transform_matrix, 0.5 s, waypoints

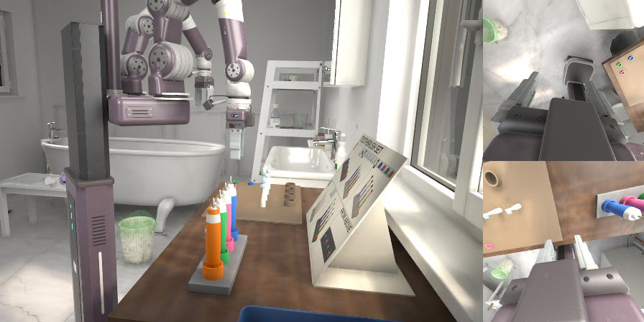R 169 -388 205, -1 0 -100, -68 -74 0, 43. L 424 282 318, 0 0 -100, 0 -100 0, 94. Base. Camera -372 -1203 370, 56 81 -19, 83 -56 3
right matrix: 0.736 -0.677 -0.009 0.169 -0.677 -0.736 0.004 -0.388 -0.010 0.003 -1.000 0.205; gripper: 0.043
left matrix: 1.000 0.000 -0.001 0.424 0.000 -1.000 0.001 0.282 -0.001 -0.001 -1.000 0.318; gripper: 0.094
base: 0.000 0.000 0.000

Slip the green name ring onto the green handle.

right matrix: 0.736 -0.677 -0.010 0.279 -0.677 -0.736 0.005 -0.239 -0.011 0.004 -1.000 0.145
left matrix: 1.000 0.000 -0.001 0.424 0.000 -1.000 0.000 0.282 -0.001 0.000 -1.000 0.318
